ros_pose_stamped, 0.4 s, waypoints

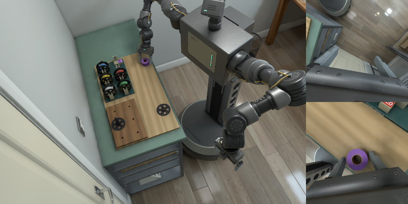R 244 -460 42, 36 21 -91, 51 -86 0, 71. L 439 490 365, 0 0 -100, 0 100 0, 110. Base. Camera 834 691 1500, -24 -48 -84, -79 60 -12
right_pose: {position: {x: 0.2435, y: -0.4599, z: 0.0422}, orientation: {x: -0.942, y: -0.256, z: -0.208, w: 0.057}}
right_gripper: {position: 0.0707}
left_pose: {position: {x: 0.4387, y: 0.4900, z: 0.3648}, orientation: {x: 0.000, y: -1.000, z: 0.000, w: 0.000}}
left_gripper: {position: 0.1100}
base: {forward: 0.0000, left: 0.0000, turn_left: 0.000}

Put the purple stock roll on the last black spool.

right_pose: {position: {x: 0.2434, y: -0.4599, z: 0.0421}, orientation: {x: -0.942, y: -0.256, z: -0.209, w: 0.056}}
right_gripper: {position: 0.0517}
left_pose: {position: {x: 0.4383, y: 0.4901, z: 0.3649}, orientation: {x: 0.000, y: -1.000, z: 0.000, w: 0.000}}
